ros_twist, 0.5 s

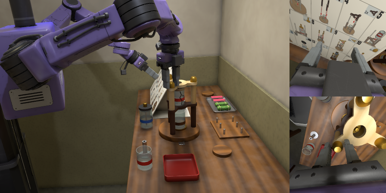R 517 -62 238, 0 0 -100, 95 30 0, 36. L 556 270 187, 71 -4 -71, -5 -100 0, 80. Camera 173 -906 541, 25 90 -36, 95 -29 -7

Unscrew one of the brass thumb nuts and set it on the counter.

right_twist: {linear: {x: 0.001, y: 0.000, z: 0.000}, angular: {x: 0.00, y: 0.00, z: -2.17}}
right_gripper: {position: 0.036}
left_twist: {linear: {x: 0.000, y: 0.000, z: 0.000}, angular: {x: 0.00, y: 0.00, z: 0.00}}
left_gripper: {position: 0.080}
